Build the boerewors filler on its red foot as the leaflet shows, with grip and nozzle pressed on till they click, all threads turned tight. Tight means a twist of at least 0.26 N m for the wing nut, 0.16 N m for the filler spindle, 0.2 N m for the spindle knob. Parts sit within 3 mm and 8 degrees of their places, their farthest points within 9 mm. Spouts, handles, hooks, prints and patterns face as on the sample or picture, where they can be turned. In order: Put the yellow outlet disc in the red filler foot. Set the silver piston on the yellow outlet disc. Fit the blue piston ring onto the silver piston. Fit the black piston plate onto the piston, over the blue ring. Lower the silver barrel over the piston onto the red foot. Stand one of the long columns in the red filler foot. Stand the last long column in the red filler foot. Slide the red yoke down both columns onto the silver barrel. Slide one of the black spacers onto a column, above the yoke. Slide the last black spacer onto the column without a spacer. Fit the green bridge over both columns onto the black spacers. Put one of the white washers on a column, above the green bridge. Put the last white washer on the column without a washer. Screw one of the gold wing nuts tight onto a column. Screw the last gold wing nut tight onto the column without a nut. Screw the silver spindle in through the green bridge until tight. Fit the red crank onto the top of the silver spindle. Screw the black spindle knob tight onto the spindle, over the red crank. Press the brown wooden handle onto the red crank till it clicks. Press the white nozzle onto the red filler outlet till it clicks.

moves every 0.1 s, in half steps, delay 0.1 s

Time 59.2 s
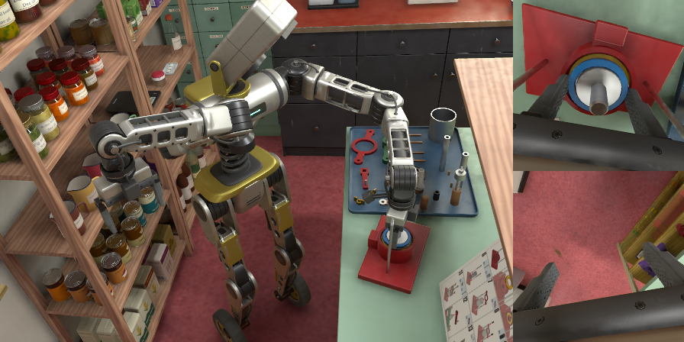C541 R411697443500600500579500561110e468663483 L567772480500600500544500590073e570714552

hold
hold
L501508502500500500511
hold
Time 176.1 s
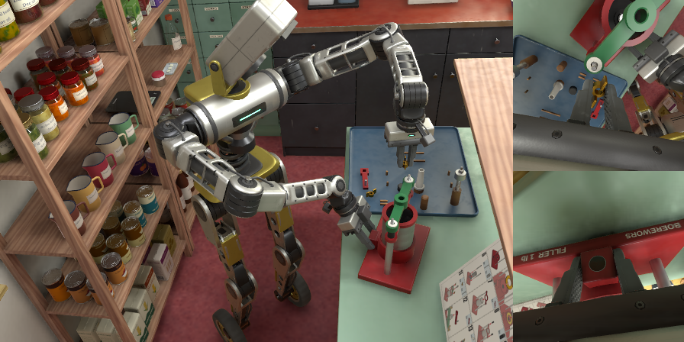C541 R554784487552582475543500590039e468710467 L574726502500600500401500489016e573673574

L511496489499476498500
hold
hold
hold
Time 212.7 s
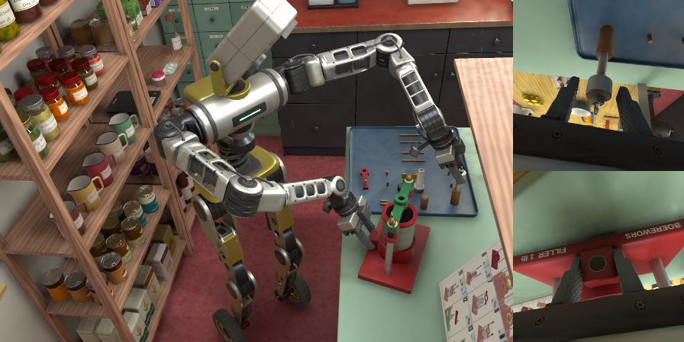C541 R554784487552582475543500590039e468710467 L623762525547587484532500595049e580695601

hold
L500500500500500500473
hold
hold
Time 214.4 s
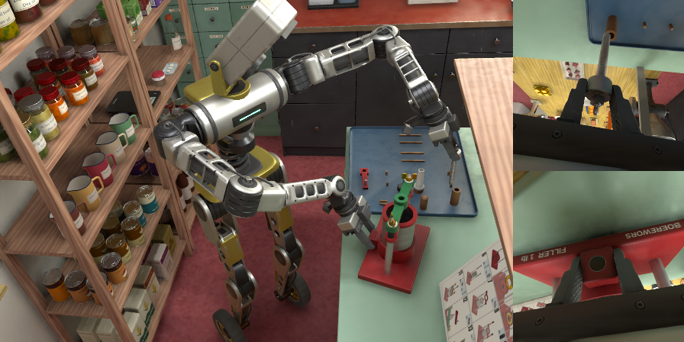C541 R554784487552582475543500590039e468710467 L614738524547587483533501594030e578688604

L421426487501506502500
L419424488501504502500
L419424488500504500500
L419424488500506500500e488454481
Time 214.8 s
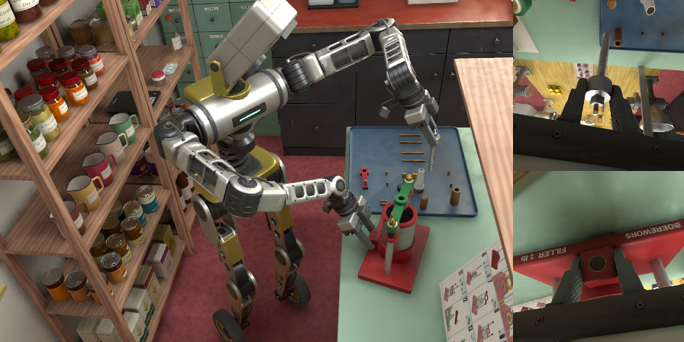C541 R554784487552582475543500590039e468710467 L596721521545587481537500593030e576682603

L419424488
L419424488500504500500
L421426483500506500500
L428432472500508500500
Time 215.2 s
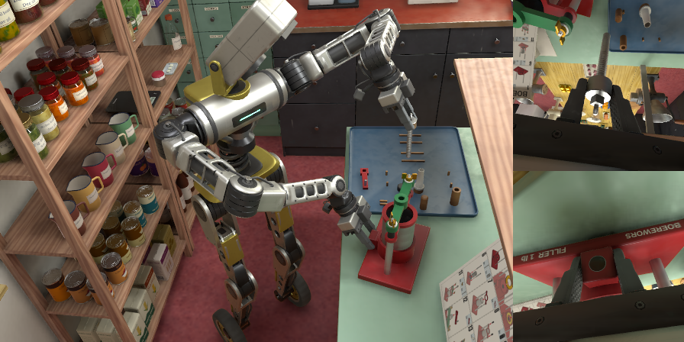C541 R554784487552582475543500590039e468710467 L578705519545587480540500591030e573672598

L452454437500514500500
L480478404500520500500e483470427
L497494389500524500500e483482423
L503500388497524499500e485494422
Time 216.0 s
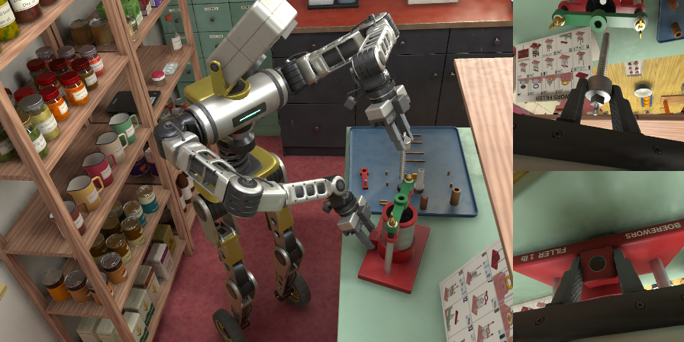C541 R554784487552582475543500590039e468710467 L568696483538587469563500577030e566663568

L502526495497502499500
hold
hold
hold
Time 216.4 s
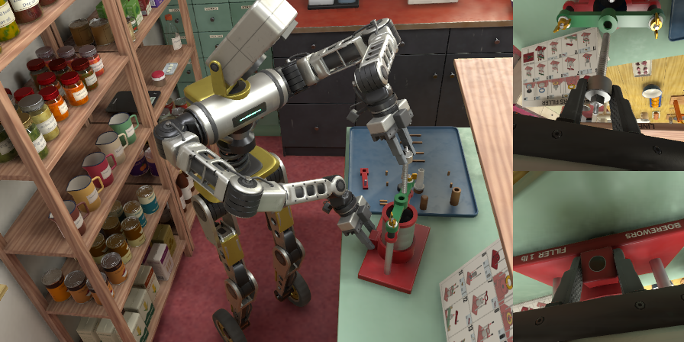C541 R554784487552582475543500590039e468710467 L568701479538587467566501576030e566665566

L500512500502500504500
L500526500502500506500
L502528499
L500526500
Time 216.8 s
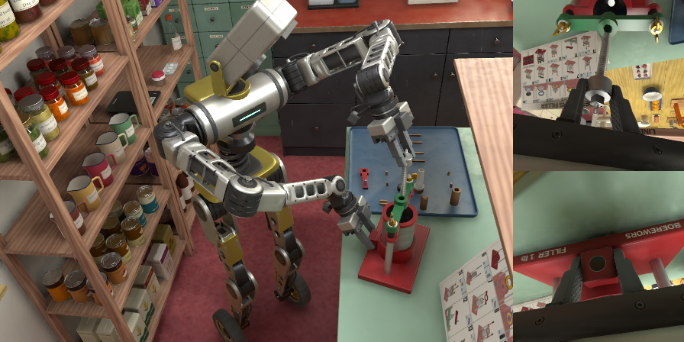C541 R554784487552582475543500590039e468710467 L568704479535588468566501575030e567667566

L498530501
L500538500
L502552499
L500558500
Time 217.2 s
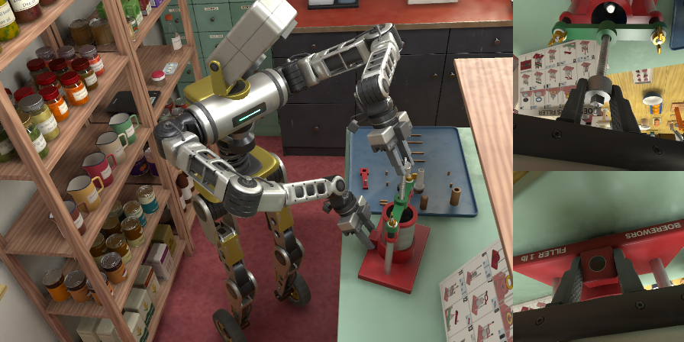C541 R554784487552582475544500590039e468710467 L568711479535588468566501575030e569669566

L500560500
L500556500
L500542500
L500528500
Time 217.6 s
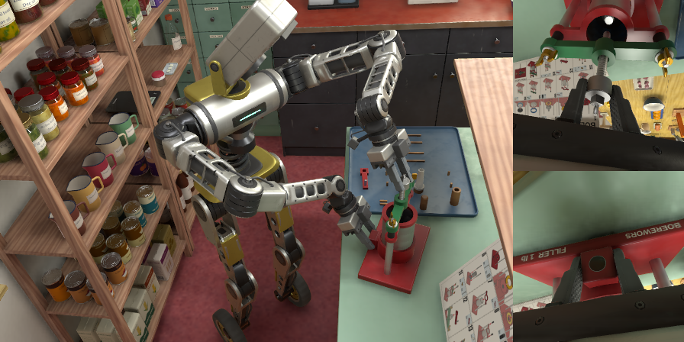C541 R554784487552582475544500590039e468710467 L568724479535588468566501576030e571674566

L500518500
L500512500e500500500
L500506500e498496501
hold
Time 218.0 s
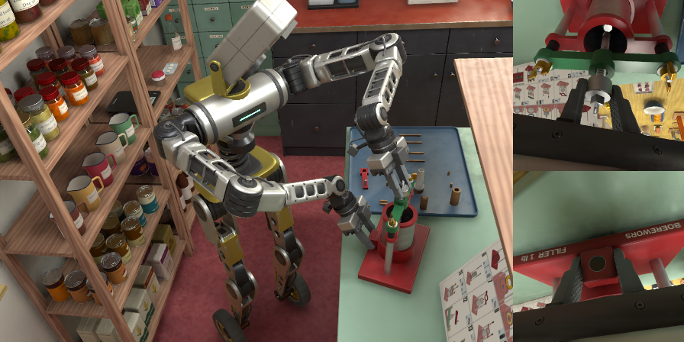C541 R554784487552582475543500590039e468710467 L568729479535588468566501575030e572676565

hold
hold
L502506499500500500514
hold
hold
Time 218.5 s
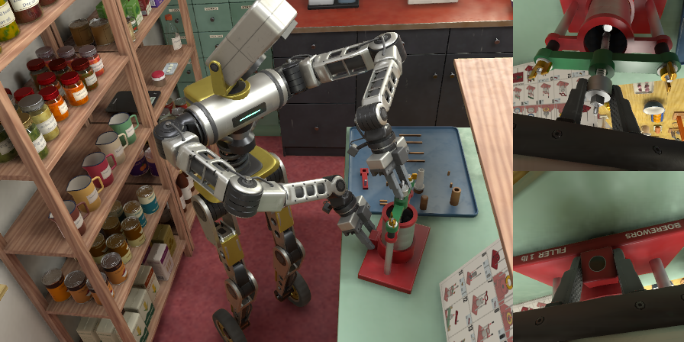C541 R554784487552582475543500590039e468710467 L568729479535588468566501576030e571676565

L500502500
L498500501493480509500
L498500501486444528500
L500500500481418538500
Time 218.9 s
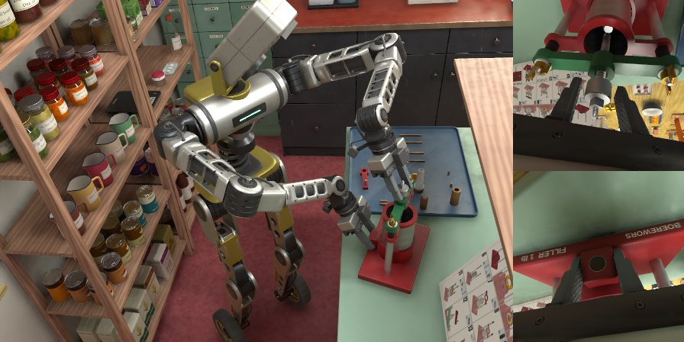C541 R554784487552582475543500590039e468710467 L568730479535588468561505579044e572676565

L498500501479410539500
L498500501481408538500e496498491
L498500501483406537500
L498498501486406534500
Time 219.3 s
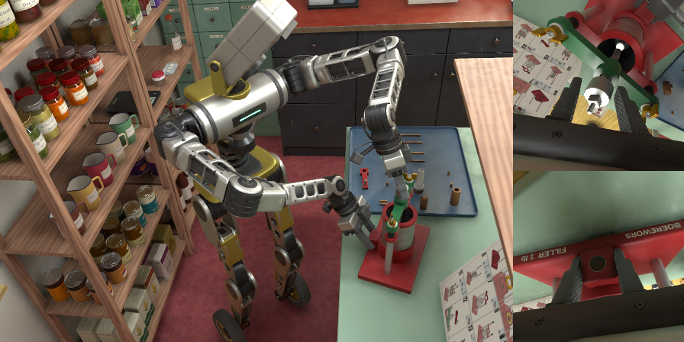C541 R554784487552582475543500590039e468710467 L568730479526593475495527596044e571677563

L498500501489404531500
L500500500491404530500
L498500501492404527500
L498500501494402526500e492494490
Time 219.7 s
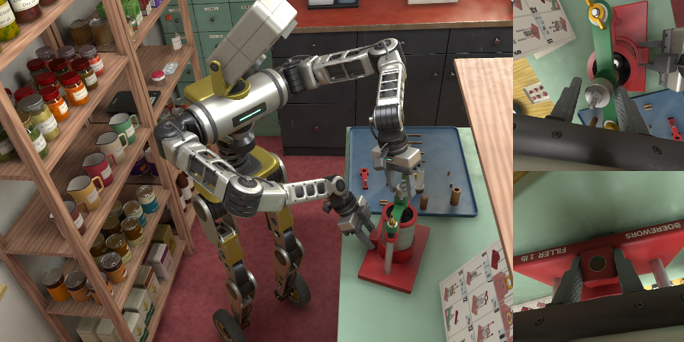C541 R554784487552582475543500590039e468710467 L568730480519597482434526570044e570678560

L500500500495400524500
L500498500498400520500
L499500503501402519500
L498500501503402518500
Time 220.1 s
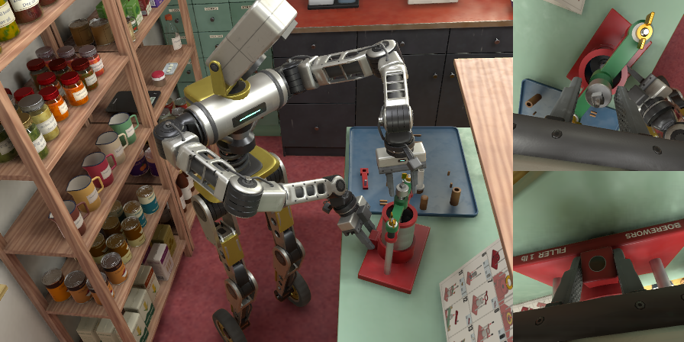C541 R554784487552582475543500590039e468710467 L568730480510599490401509495044e568677557

L500500500505400517500
L500500500505416513500
L498500501505444507500
L498500501503470503500
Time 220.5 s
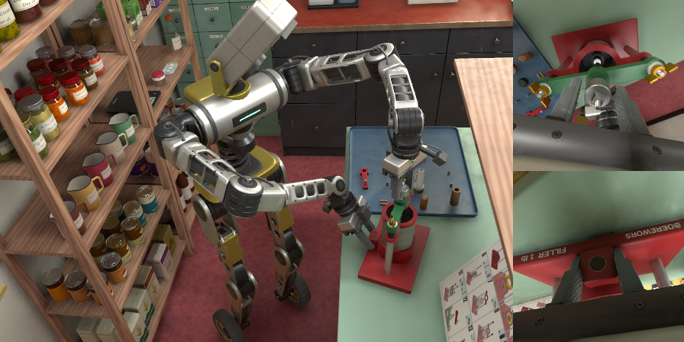C541 R554784487552582475543500590039e468710467 L568730480501600498428500431044e566677553

hold
L502500499500498500500
hold
hold
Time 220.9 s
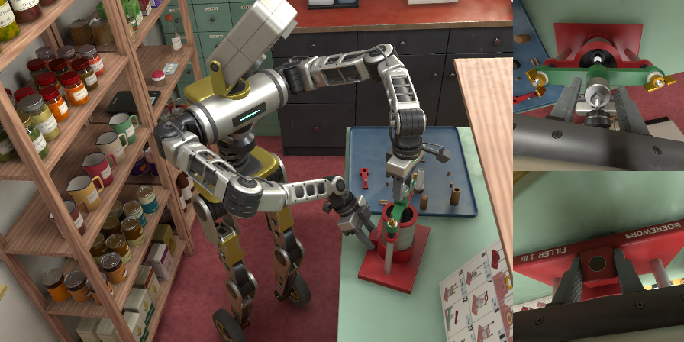C541 R554784487552582475543500590039e468710467 L567730480500600500438500422044e566677552

L499500503500458500496
L499498503500416500500e494484502
L501498502500402500500
L500500500500402500500
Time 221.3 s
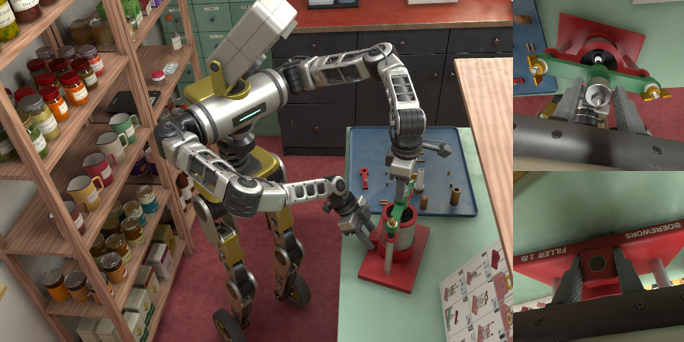C541 R554784487552582475543500590039e468710467 L567730480500600500465500406040e565676553

L500500500500400500500
L500500500500400500500
L500500500501400502500
L500500500501406502500
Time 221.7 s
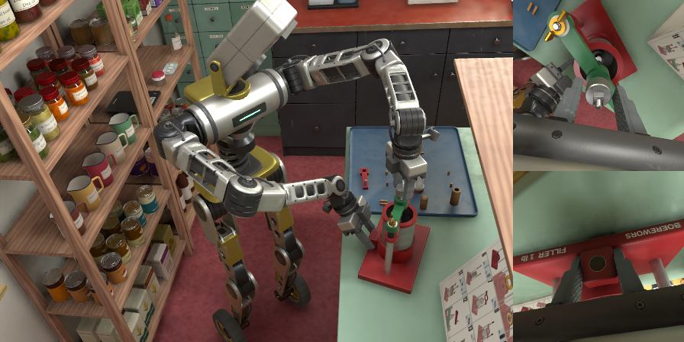C541 R554784487552582475543500590039e468710467 L567730480500600500539500408040e564673552

L500500500500430500500
L500500500500458500479
L500500500500482500500
hold
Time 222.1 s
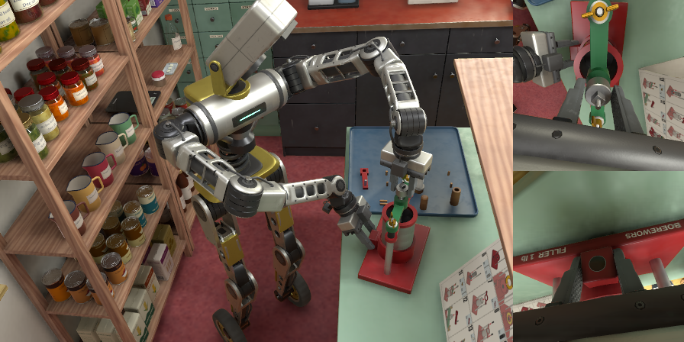C541 R554784487552582475543500590039e468710467 L567730480500600500581500441030e563672552

L500500500500500500500
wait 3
L500494500
L500490500
L500488500
L500484500500494500500e493488499
L500484500500470500500e490484498
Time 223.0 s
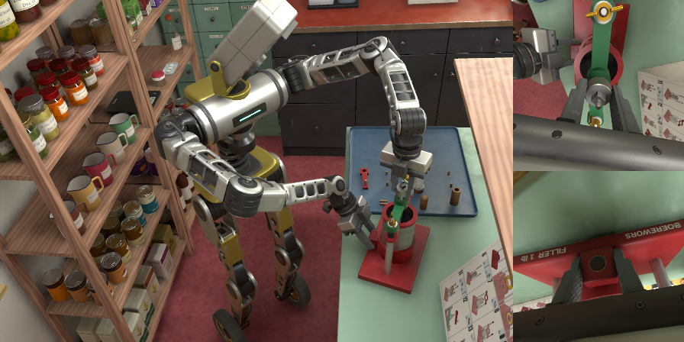C541 R554784487552582475543500590039e468710467 L567729480500600500582500443030e563672552

L498494501500448500500
L500500500500454500500
L500500500500472500500
L500504500500488500500
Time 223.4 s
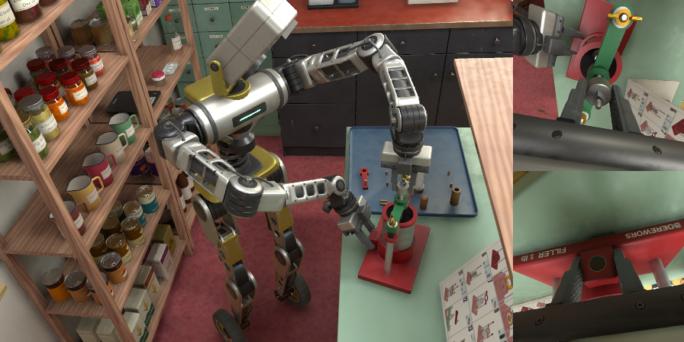C541 R554784487552582475543500590039e468710467 L568727480500600500596500470030e562669552

L498510501
L500512500
L500508500
hold
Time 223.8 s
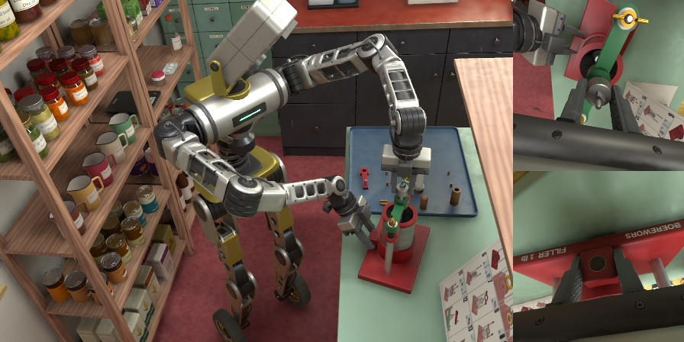C541 R554784487552582475543500590039e468710467 L567730480500600500596500473030e562670552

L500500500500508500500
L500502500500548500500
L500502500500592500500
L500502500500612500500
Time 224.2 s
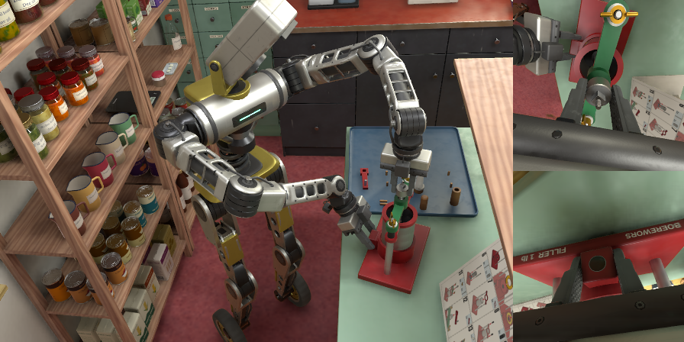C541 R554784487552582475543500590039e468710467 L567730480500600500586500450030e562670552

L500502500500616500500
L500502500500618500500
L500502500500618500500
L500502500500616500500
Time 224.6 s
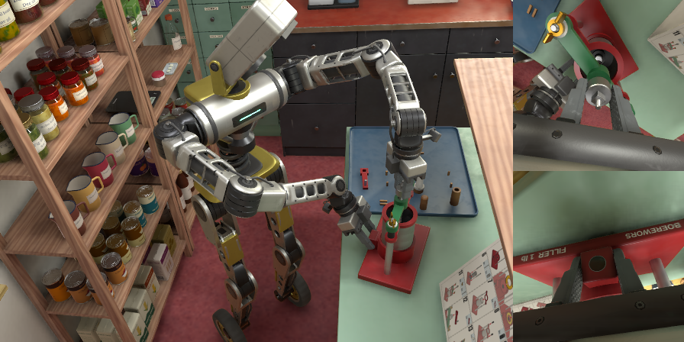C541 R554784487552582475543500590039e468710467 L567730480500600500516500401030e564674552

L500502500500616500500e504510500
L500502500500616500500
L500502500500616500500
L500502500500618500500
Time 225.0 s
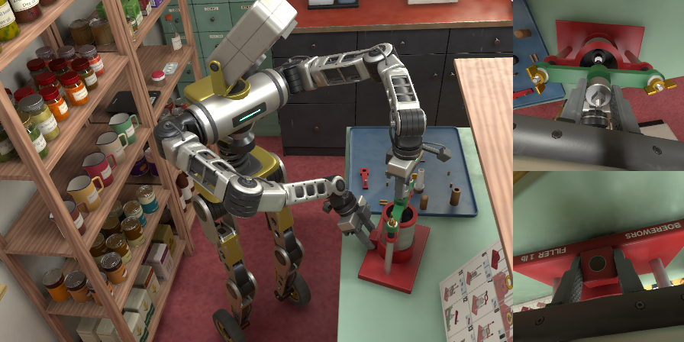C541 R554784487552582475543500590039e468710467 L567730480500600500434500425030e566677552

L500502500500618500500
L500502500500616500500
L501502502500616500500e503506503
L501502502500616500500
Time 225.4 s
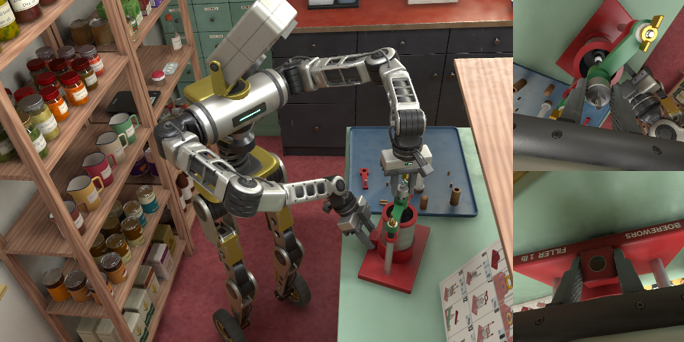C541 R554784487552582475543500590039e468710467 L567730480500600500400500504030e567680552

L501502502500616500500
L501502502500618500500
L501502502500618500500
L501502502500616500500
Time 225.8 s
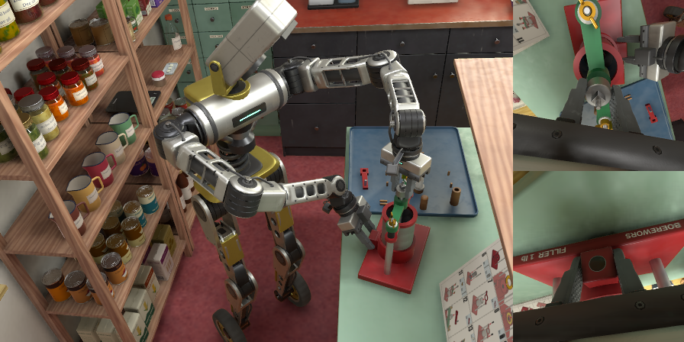C541 R554784487552582475543500590039e468710467 L567730480500600500440500580030e567682552

L500502500500616500500e501504497
L502502499500616500500
L502502499500616500500
L502502499500616500500
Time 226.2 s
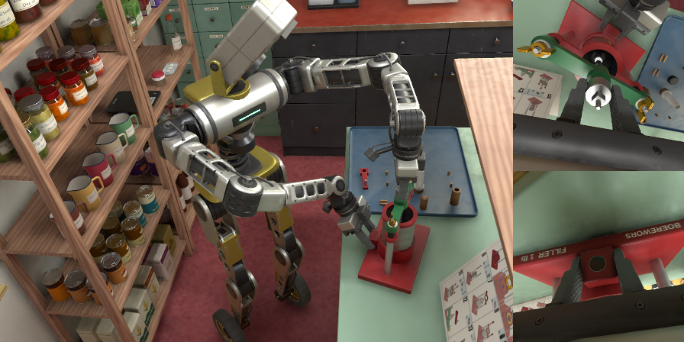C541 R554784487552582475543500590039e468710467 L567730480500600500524500597030e568683552

L502502499500616500500
L502502499500616500500
L502502499500610500500
L502502499500568500500
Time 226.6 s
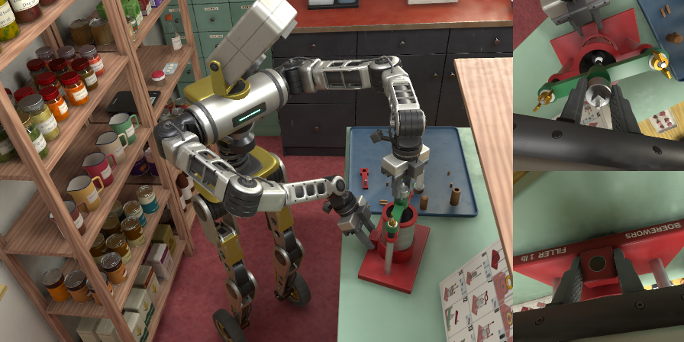C541 R554784487552582475543500590039e468710467 L567730480500600500590500544030e568686552

L500500500500524500500
hold
hold
L500502500500498500510
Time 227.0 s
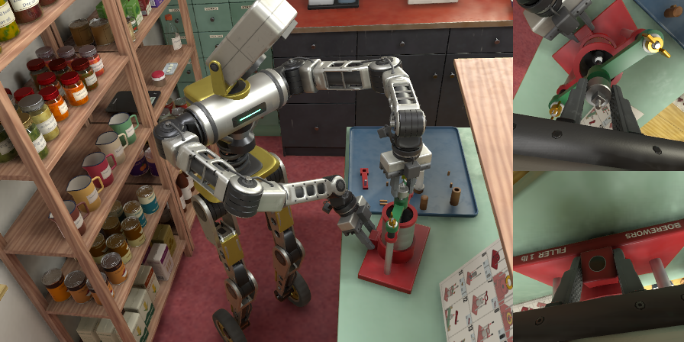C541 R554784487552582475543500590039e468710467 L567730480500600500597500524030e569686552

hold
L500502500500500500500
hold
L499500498500492500500
